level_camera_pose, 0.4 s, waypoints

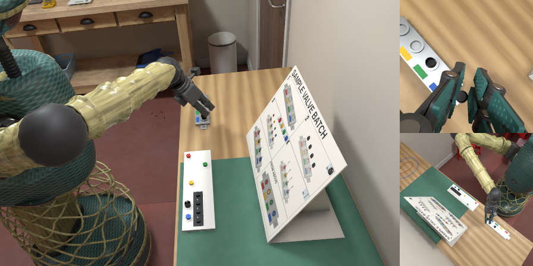R -50 682 966, 44 85 29, 56 0 -83, 16. Base. Camera 766, -6 64 77, 99 10 0
R487671491544585529556500417016 B500500500

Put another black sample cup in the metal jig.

R486671515530584545584500445000
